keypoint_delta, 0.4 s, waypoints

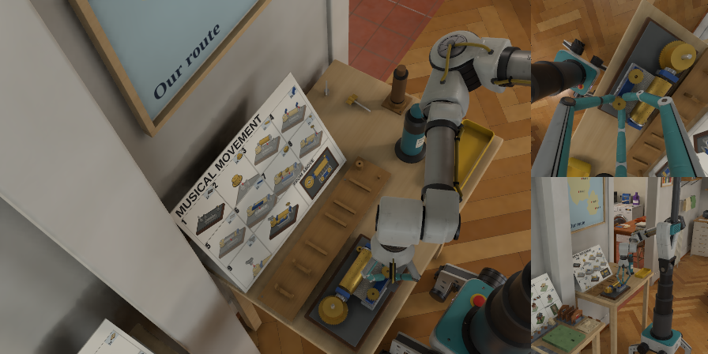R 118 1261 402, 0 100 0, -81 0 59, 19, tips 0 -16 197, 14 4 198, -12 12 198. Base. Camera 2134, -10 88 46, 99 12 0

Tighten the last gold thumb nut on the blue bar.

R500500501508501503494501498t500497500i502501500m498502500 B500500500
